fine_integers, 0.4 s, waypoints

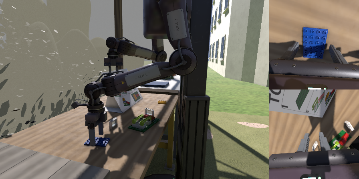R 321 -189 980, 0 0 -100, -98 -19 0, 26. L 340 177 766, 0 -1 -100, -12 -99 1, 84. Base. Camera 147 837 1106, 4 -98 -19, -100 -4 -1
32064,-18859,98047,-24187,20040,-37,2638,33965,17743,76558,31301,-1891,7,8362,0,0,0

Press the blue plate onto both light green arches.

32047,-18847,98057,-24188,20042,-41,2638,33882,17734,75411,31299,-1896,14,7886,1,0,0
